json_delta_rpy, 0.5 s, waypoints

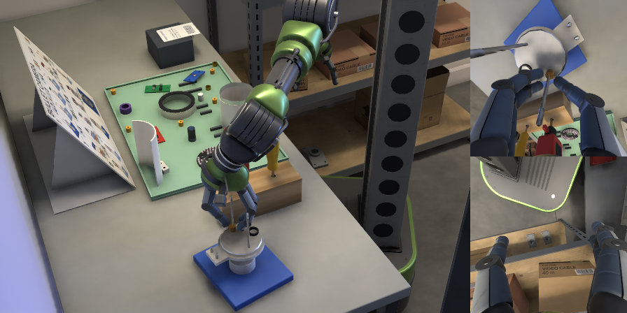R 115 -245 656, 6 15 -99, 91 40 12, 126, tips 0 -75 146, 12 74 147, -12 74 147. L 260 739 973, -9 3 -100, 99 -7 -10, 16, tips 0 17 146, 12 -16 147, -12 -16 147. Base. Camera 106 1667 1902, 12 -77 -63, -99 -12 -4

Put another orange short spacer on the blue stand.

{"right": {"position": {"x": 0.1, "y": -0.1, "z": -0.1}, "index": {"index_x": 0.0, "index_y": -0.1, "index_z": 0.0}, "middle": {"middle_x": 0.0, "middle_y": -0.1, "middle_z": 0.0}}, "left": {"position": {"x": 11.2, "y": -6.0, "z": 95.8}, "rotation": {"roll": -0.3, "pitch": -0.3, "yaw": -2.0}, "grip": 0.13, "index": {"index_x": 0.0, "index_y": -0.1, "index_z": -0.1}, "middle": {"middle_x": 0.0, "middle_y": -0.1, "middle_z": 0.0}}, "base": {"forward": 0.1, "left": -0.1, "turn_left": 0.0}}
